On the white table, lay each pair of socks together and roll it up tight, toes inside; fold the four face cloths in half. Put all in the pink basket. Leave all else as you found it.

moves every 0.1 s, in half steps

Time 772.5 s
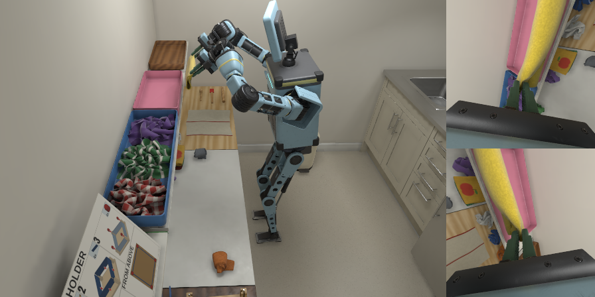C538 R456681692423563497437423497009e517678763 L459681635423564496564577503007e524678571

R460506503499500502500 L461508504
R460506503 L460508503500500504500
R461508504500500504500 L460506503
R461508504 L462506503
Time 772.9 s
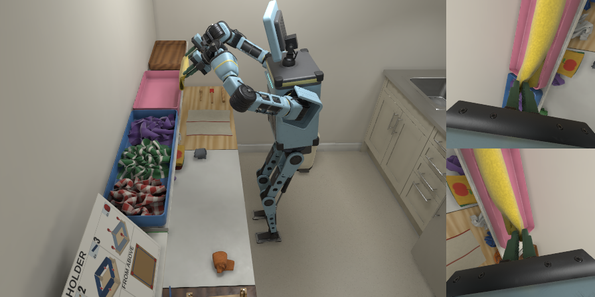C538 R448682693422562496438422497009e515680762 L450682636422562496562578503007e522680574

R461508504 L461506504
R461508504499500502506 L461508504501500503500
R461508504e495502493 L460508503
R460508503e496502491 L461506504e494500515
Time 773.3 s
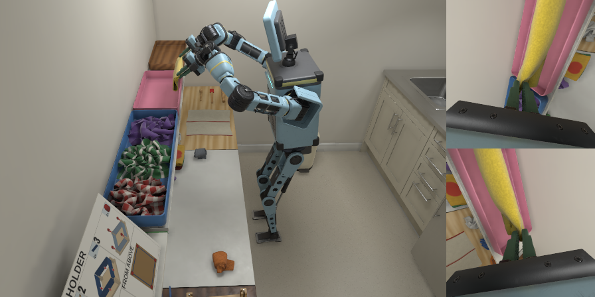C538 R439684694421562496439421497009e514682760 L442684637422562496562579504007e520682578

R462506503499500502500 L461506504498502504500
R461506504500500504500 L462504503
R461512504 L462512503501500503500
R461512502 L461510502
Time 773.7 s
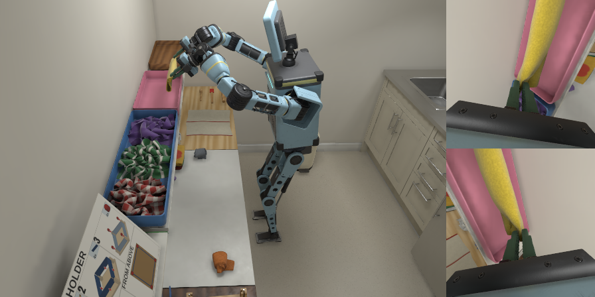C538 R431686694420560496440420497009e512684757 L434686637421561496561579502007e519683581

R463512501500500504500 L461512502500500504500
R464514499 L463514501499500506500
R464516499500500504500 L464516499
R464516499500500504500 L464518499500500504500
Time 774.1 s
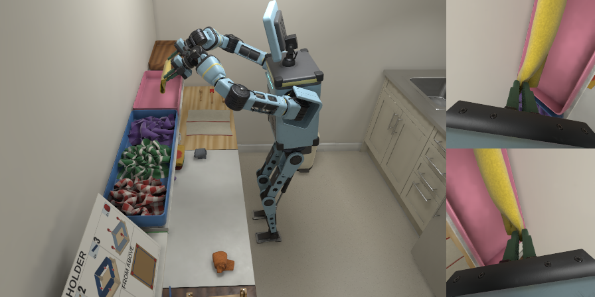C538 R422689694419559496442419497009e510686754 L425689637419559496559581503007e517685585

R464520499500500504500 L464520499500500504500
R463520501500500504500 L464518499500500504500
R464518499499500506500 L464516499499500506500
R467516498 L467516498
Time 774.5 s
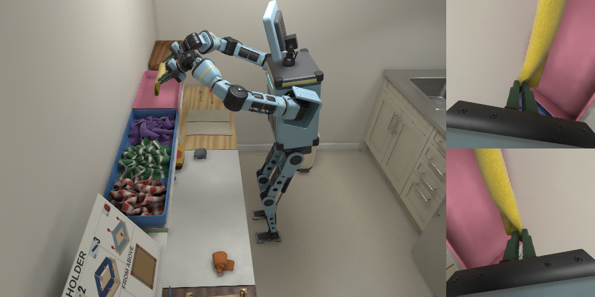C538 R414693694417556496444417497009e509689751 L417693637417556496556583502007e515688588

R479510500 L480510499501500503500
R494502499
hold
hold
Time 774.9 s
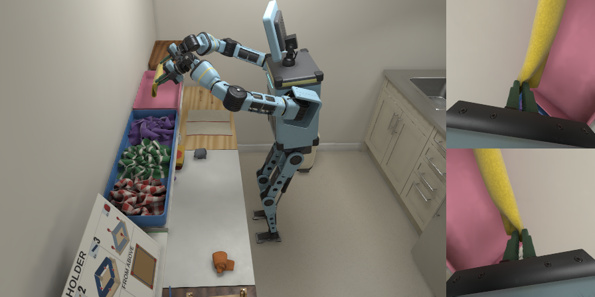C538 R412694694417555496445417497009e508690749 L415694637417555496555583503007e514689590

hold
hold
hold
R487508500501500503500 L487508500501500503500
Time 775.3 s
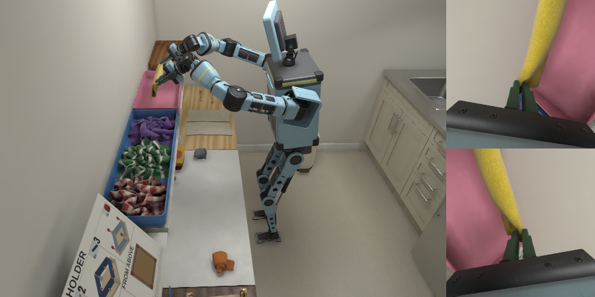C538 R412695694417555496445417497009e508690749 L414694637417555496555583503007e514689590

R472516501500500504500 L473516499500500504500
R466526500 L469526499
R470528500e496508486 L471526498
R479530498 L478528499500500500500
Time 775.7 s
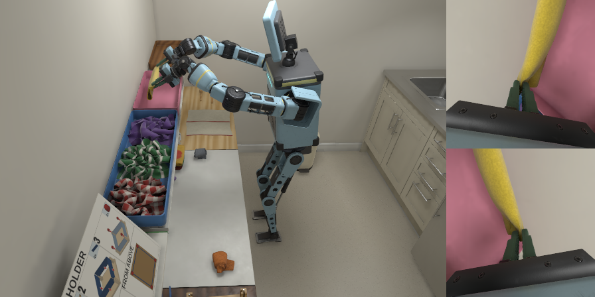C538 R405699693416554496446416497009e507693746 L408699636416554496554584503007e513692593

R485532499500502500500 L482532499
R487536500499502497500 L485536499499500497500
R488534501500500496500 L489536499500500496500
R496530500499498493500 L496532500501500494500
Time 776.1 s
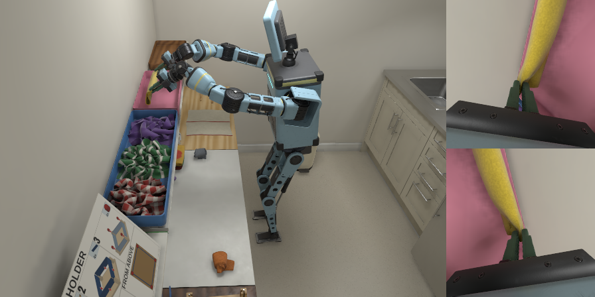C538 R402706693417555496445417497009e506696744 L405707636417556496556583503007e512696595

R503530499499500488500 L503528499501500489500
R512524499501500485500 L512522499500500484500
R518522501501500480500 L518522501501500480500
R522520501501500478500 L520520501501500480500
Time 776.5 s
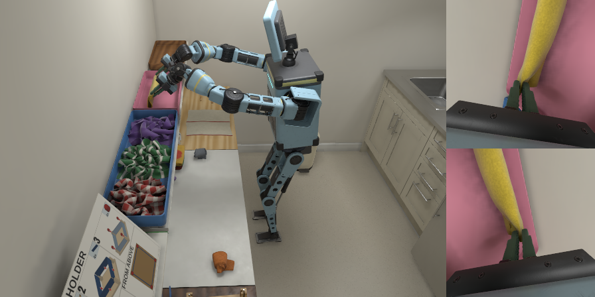C538 R404712693423564496436423497008e505697742 L407712636424564497564576503007e512697597

R523520499501500478500 L522520501500500479500
R522516501501500480500 L523518499501500478497
R524514502501500480500 L524516502501500478500
R527512501501500478506 L527512501500500479500e501486512
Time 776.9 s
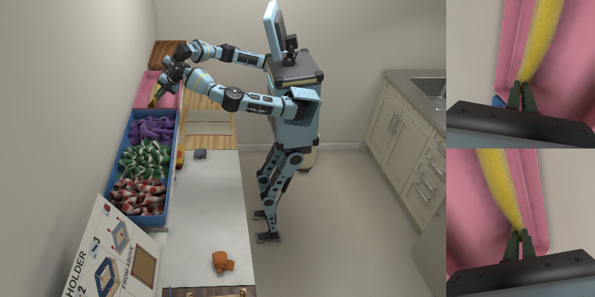C538 R409716694434575497425434496008e505696740 L412716636435576497576565504006e512696600

R530512500501500478500 L529510502500500479500
R530510500500500479500 L530508500500498479500
R531508501500500479500 L531510501501500478500
R531506501501498478500 L531508501502500479500
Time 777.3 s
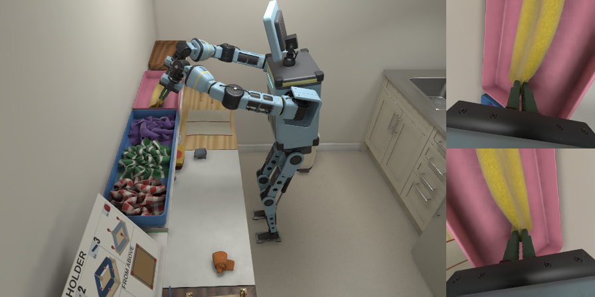C538 R416718694447585497415447496008e505695739 L419718637447585498585553504006e512694602

R531506501502500479500 L530506500501500480500
R531508501502500479500 L531506501500500479500
R530506500501500480506 L531506501500500479500
R524504502500500484500 L524504502501500482500
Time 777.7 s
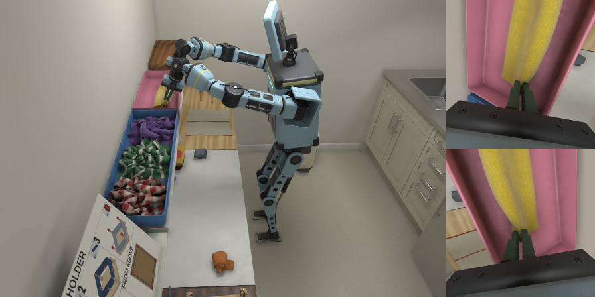C538 R422720694461592498408461496008e505694736 L425720637460592498592540504006e512693604

R517504502499500488500 L516504500500500487507
hold
hold
hold
hold
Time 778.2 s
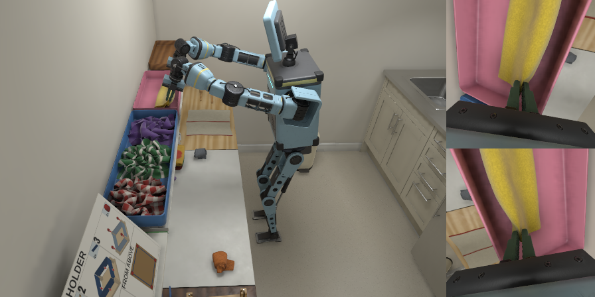C538 R425720694465594498406465496008e505694736 L427720637466594499594534504007e512692606

hold
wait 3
R500504500 L498502499
R498506499501500498500 L498506499500498500500
R496508500 L496510500
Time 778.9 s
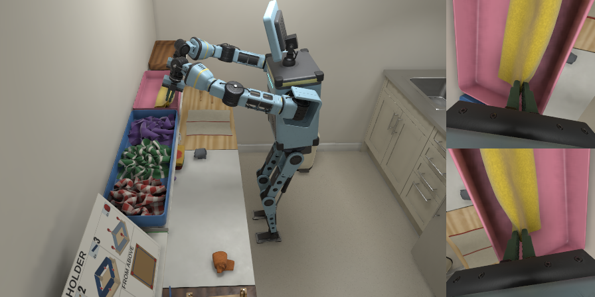C538 R424721694466594499406466495008e505694735 L427721637466594498594534505007e512692606

R494510499 L494510499
R494510499 L494508499
R496510500 L495508502
R496508500 L495508502
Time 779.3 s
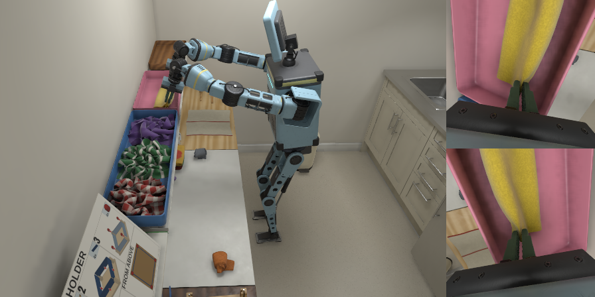C538 R423723694466594499406466495008e505695734 L426723637466594498594534505007e512693608

R493508501 L493508501499500502500
R491508500 L491508500
R491506500501500503500 L492506498
R491506500 L491506500499500502500
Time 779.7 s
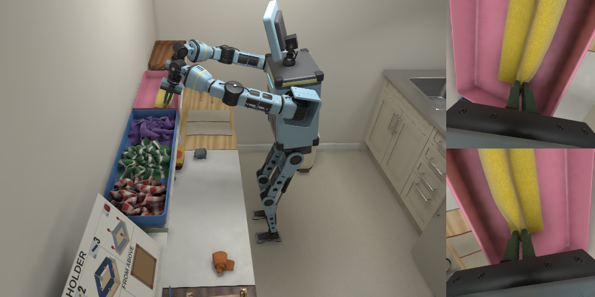C538 R421725694465594499406465495008e505695732 L424725637465594498594535505007e512694610

R491506500499500502500 L491504500
R489506499499500502500 L491506500501500503500
R489504499 L489504499
R489504499501500503500 L489506499
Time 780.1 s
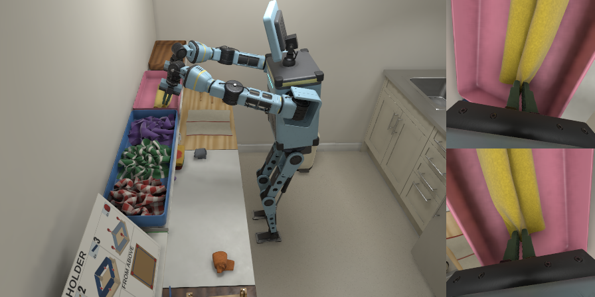C538 R419726694464593498407464495008e505696730 L422726637464593498593536505007e512694612

R491506500 L491504500499500502500
R493508501499500502500 L491506500
R492508498499500502500 L491508500499500502500
R491508500 L493508501
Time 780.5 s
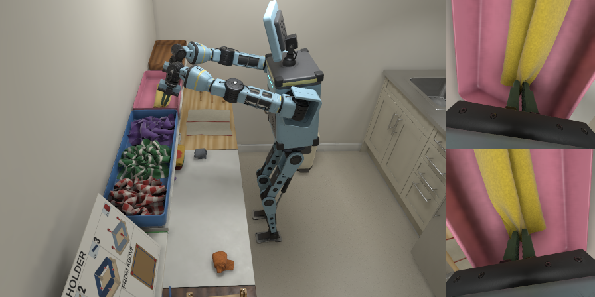C538 R417727694463593498407463495008e505696729 L420727637463593498593537505007e513694617

R494508499501500503500 L494508499501500503500
R496510500 L493510501501500503500
R495510502 L494512499499500502500
R495508502 L496508500
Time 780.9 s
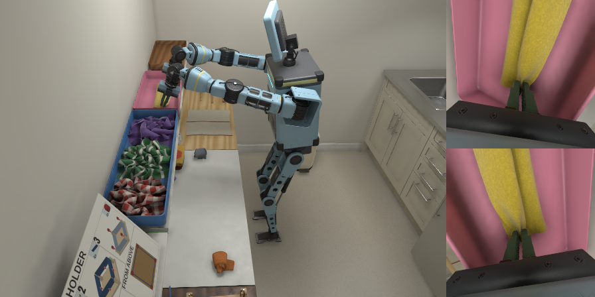C538 R416729694462592498408462495008e504697728 L419729637461592498592539505007e513695617

R500500500 L500500500
L500498500
hold
hold
hold
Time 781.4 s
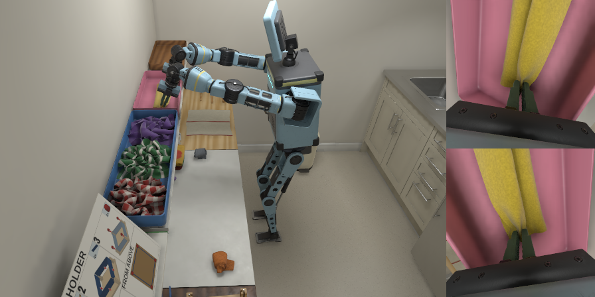C538 R417728694462592498408462495008e504697729 L419728637461592498592539505007e513695617

hold
R499502502500500500510 L499502497500500500510
R499502502500500500504 L499502497500500500504
hold
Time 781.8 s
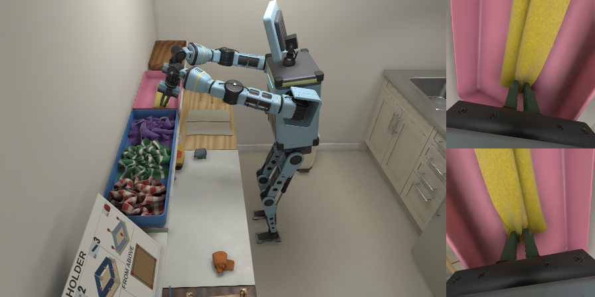C538 R416729694462592498408462495012e504697729 L419729637461592498592539505011e512695615

hold
hold
hold
R498500499500500500509 L499500502500500500509
R498498499 L499498502
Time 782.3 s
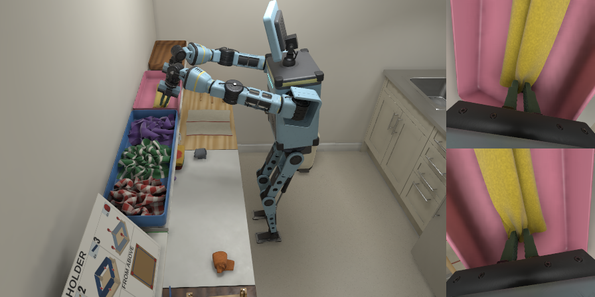C538 R416728694462592498408462495020e504697729 L419728637461592498592539505019e512695616

R500496500500500500511 L500496500500500500511
R500496500 L500494500
R500496500500500500509 L501494498500500500510
R500494500 L500496500
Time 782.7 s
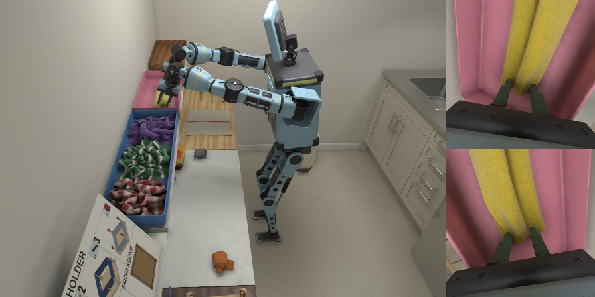C538 R416727694462592498408462495040e504697728 L419727637461592498592539505040e513694617

R500494500500500500510 L498496499500500500510
R500496500 L499494502
R500496500500500500510 L502494501500500500509
R500496500 L501496498e502496508
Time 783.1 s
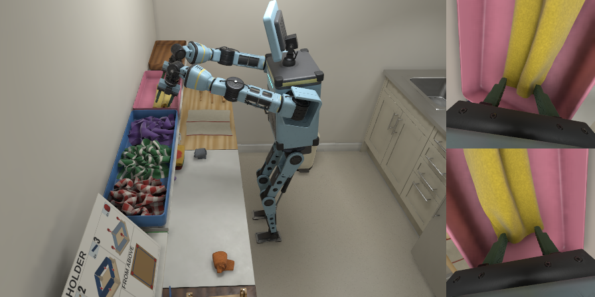C538 R416726694462592498408462495060e505696728 L419726637461592498592539504059e513693619

R500496500 L499498497
R500498500
hold
hold
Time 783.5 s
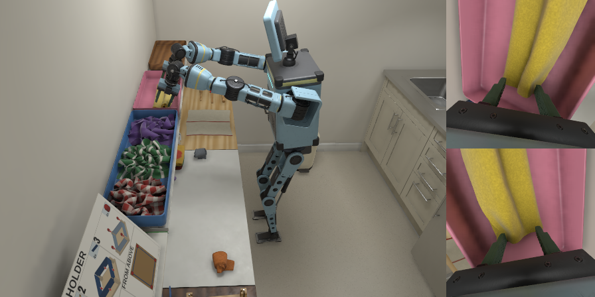C538 R416726694462592498408462495060e505696727 L419726637461592498592539505059e514693621

hold
R503494499497500501500 L502494501502500501500e497498489
R503488499497500501496 L503488504504500502497e495498479
R503482499496502503500 L504482502504500500500e496496478
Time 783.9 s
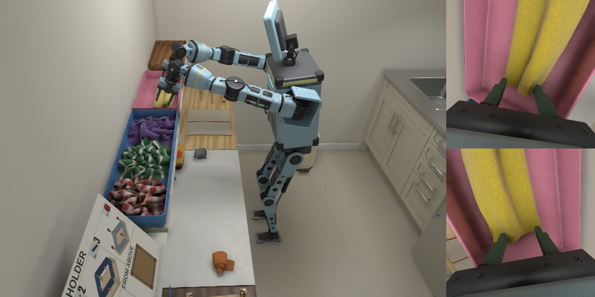C538 R417724694461592497408461496056e505695728 L420724637460592499592540505056e514692618

R505480496495502502496 L504482502504500500500e495496479
R501480498492500502496 L500480504506500501500e500494487
R495476497493500505496 L497476505507500504496e503490490
R488486498492502507496 L492486502510498507500e499500477
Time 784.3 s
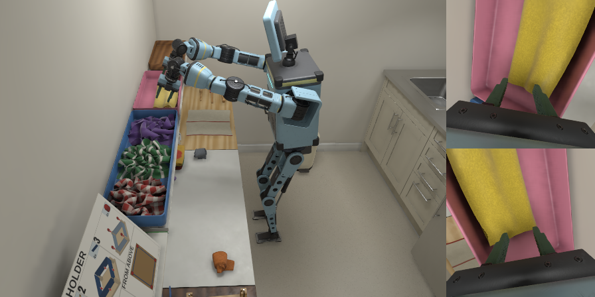C538 R416719693458591493409458499048e505694731 L419719638459591503591541507052e513691615

R481492497490502510496 L484492500510498512496
R476496498488502514496 L477496497510500515500
R475502500489500512496 L475502500511500513496
R475504500491500509496 L477504501508498511500
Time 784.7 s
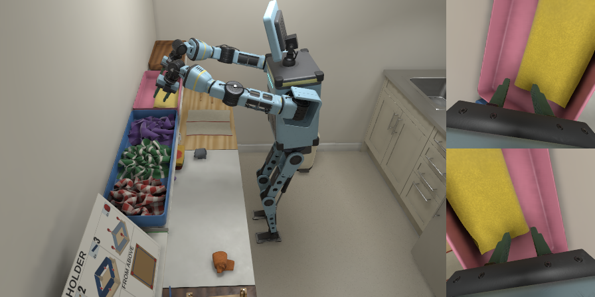C538 R411719693451586486413451503040e505695733 L415719638450586510586549512044e512693608

R479508500494502508496 L481508501505498507496
R482516499496502507496 L483516498505500507500
R484518500496500507496 L485518499505500507496
R487520500498500504496 L489520499
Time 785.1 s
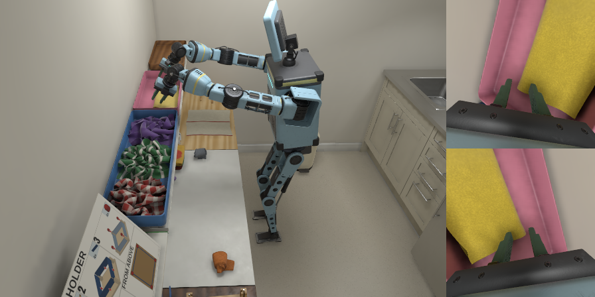C538 R408722692447583483416447505032e504698734 L411722637445583512584553514036e512696606

R491520500499500502496 L495520502500500500496
R496518498500500500496 L497518501500500500500
R499514502500500500496 L500512500500500500496
R500506500500500500496 L501508498
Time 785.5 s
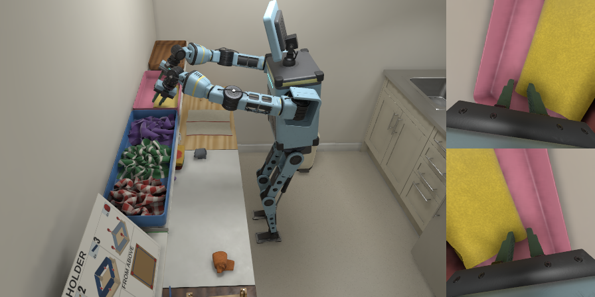C538 R407725692446583483416447505024e504700734 L411725638445583512584553514028e511698606

R500502500500500500496 L501504498500500500496
R501500498500500500496
R500500500500500500496 L500500500500500500496
R500500500500500500496
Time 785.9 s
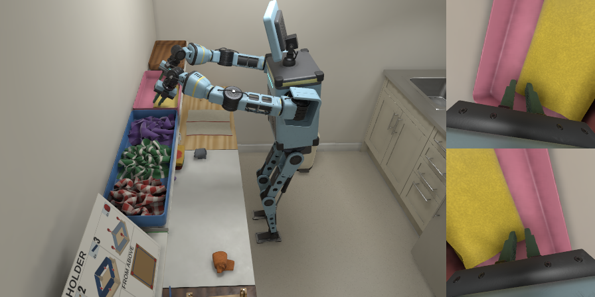C538 R407726692446583483416447505016e504700734 L411725637445583512584553514020e511699605

R500500500500500500496 L499500502500500500496
R500500500500500500496
R500500500500500500496 L500500500500500500496
R500502500500500500497
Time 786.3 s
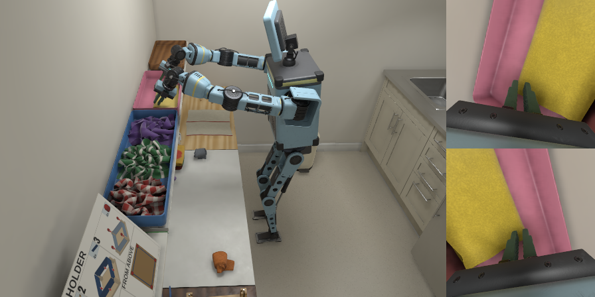C538 R407725692446583483416447505009e504700734 L411725638445583512584553514012e511699606

R500504500500500500497 L500504500500500500497
R502506501 L500508500
R500508500 L500508500
R500508500 L500508500
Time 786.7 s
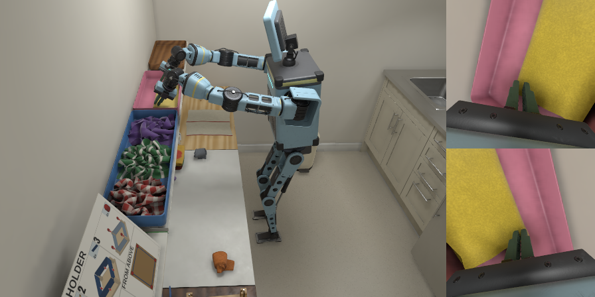C538 R407727692446583483416447505004e504701735 L411727638445583512584553514009e511699605

R500508500 L500508500
R500508500 L500508500
R500508500 L500506500499502502503
R500506500 L500506500499502502503
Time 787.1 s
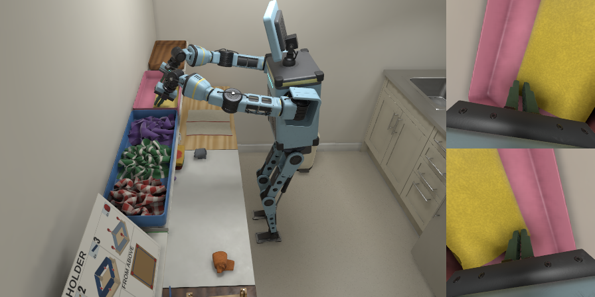C538 R407728692446583483416447505004e504702735 L411728638445582512583554513012e511701604

R500504500 L500506500500500500503
L500504500500500500497
hold
hold
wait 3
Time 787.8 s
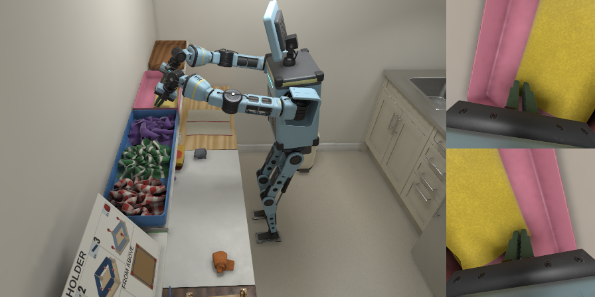C538 R407729692446583483416446505004e504702735 L411729638445582512583554513008e511701603

R506486501502500501504 L504484500498500499503
R515468501504500502506 L512466499496498500505
R524448502506500501500 L520448501493498501500
R531442501509500500503 L530440500491500500500
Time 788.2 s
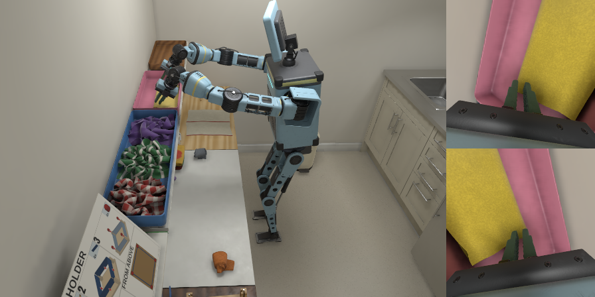C538 R410723693446583485416446504010e504700738 L413722638445583509583554512013e511698602

R538442500512500499500 L538442500489500499500
R546450502510500498503e508468527 L545448501490500497504
R551452502509500500500 L551454502490500497500e509470466
R555454502509500500504 L557454503491500500503
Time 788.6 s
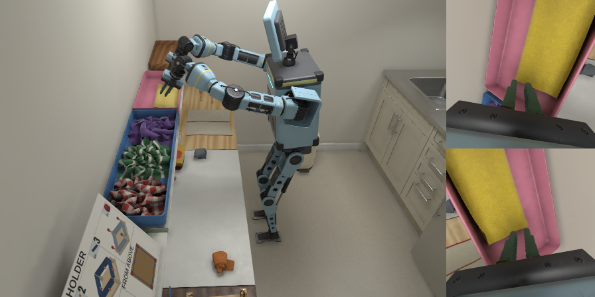C538 R419711693445583492416445500016e506693743 L422710638445584503584554508017e513692597

R560460503510500498500 L561462501491500500500
R561466501510500498500 L560470498492500498503
R564478503 L564482496495500497500
R568490505502500496505 L569492494498500495500
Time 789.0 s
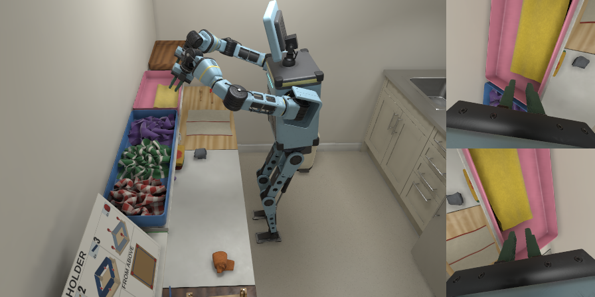C538 R433704694445583497417445497020e508690750 L436704638445584498584555505023e515688588

R570500506501500494500e513496539 L571500490499500493500
R572504505501500494503 L572506489501500494505
R573506503501500494500 L575510488501500494500
R573510503499500493503 L575512488501500494503
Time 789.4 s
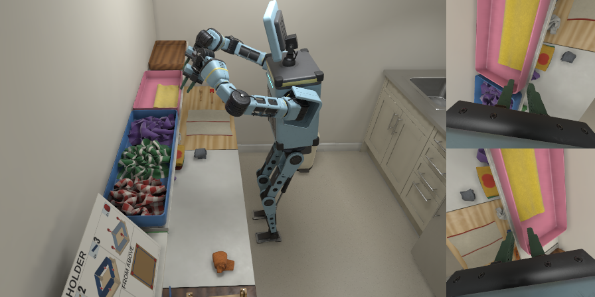C538 R449704695448585498415448497028e511690759 L452704636448586498585552505028e518690578

R572510505 L572510489499500493500e515502460
R574510506500500496503 L572510489499500493503e518496462
R573508503501500494500e515492526 L574510490e523486460
R572506502499498493500e522478527 L572510489501500494500e525484461
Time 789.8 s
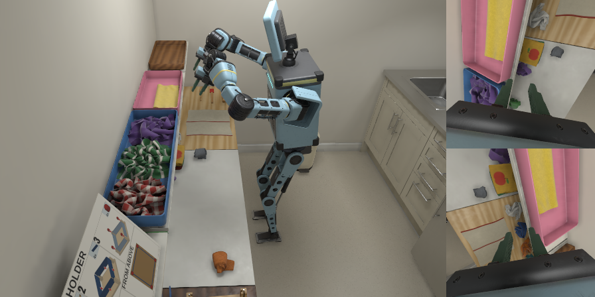C538 R464706696450587498413450497034e514690766 L467706633451587498587549505034e522689569

R556508501e517482523 L556510489e517490473
R538506502500500496500 L538504493500500496500e513488480
R517506502 L520504497e507490490
L504500500
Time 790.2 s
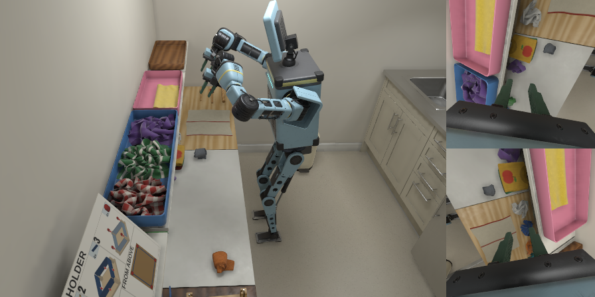C538 R473708697453588498412453496034e516688769 L476707632453588498588547505034e525686564

R500498500
hold
hold
R500500500 B500502500
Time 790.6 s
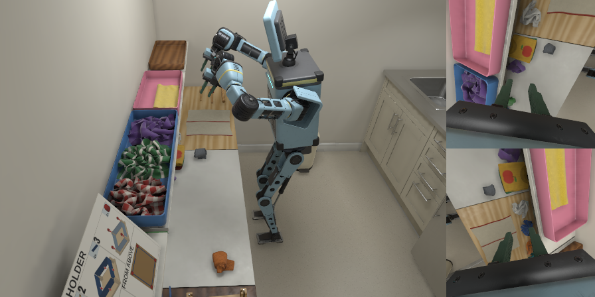C538 R473707697453588498412453496034e516687769 L476707632453588498588547505034e525686564

B499505500
B498510500
L502500496 B497514500
B497517500
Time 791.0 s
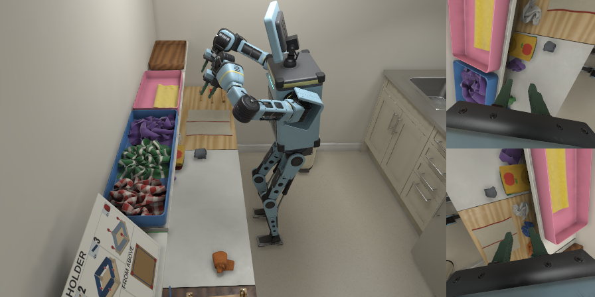C538 R475707692453588497412453496034e517687765 L478707627453588498588547505034e526686561

B496520500
B496524500
B495527500
B494530500
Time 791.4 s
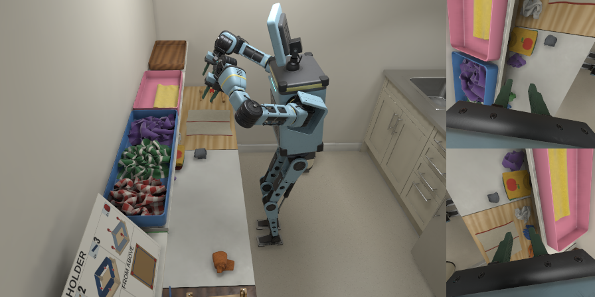C538 R477707682453588497412453496034e520687755 L480707617453588498588547505034e528686551

B494532500
B494534500
B493536500
B493537500
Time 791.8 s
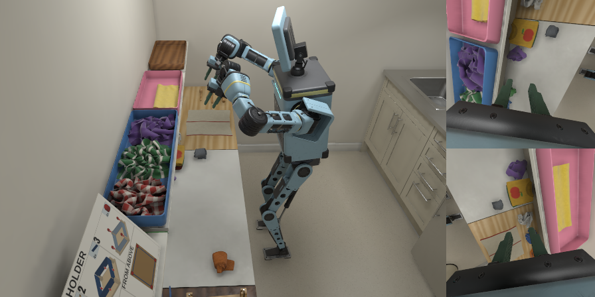C538 R481707667453588497412453496034e523687741 L484707602453588498588547505034e532686536

B493538500
B493538500
B493538500
B493538500
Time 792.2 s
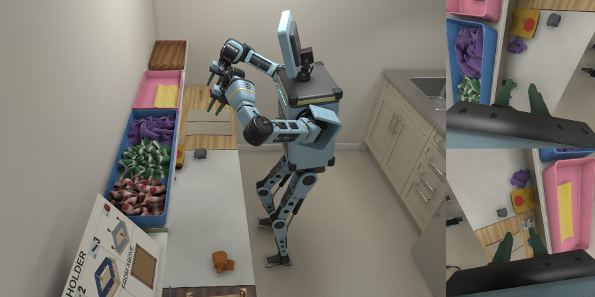C538 R485707650453588497412453496034e527687724 L488707585453588498588547505034e536686520

B493537500
B493537500
B493535500
B494532500
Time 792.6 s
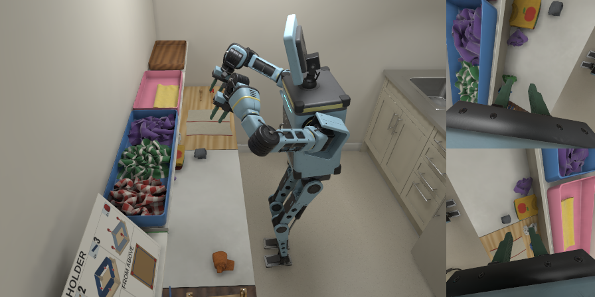C538 R489707634453588498412453496034e531687708 L492707569453588498588547505034e540686504

B495529500
B495527500
B495524500
B496522500
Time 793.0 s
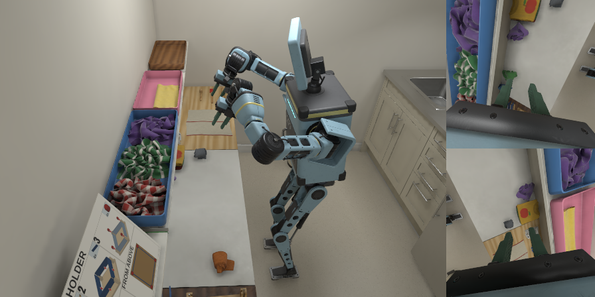C538 R491707623453588498412453496034e534687697 L494707558453588498588547505034e543686492

B497518500
B498514500
B498510500
B499506500
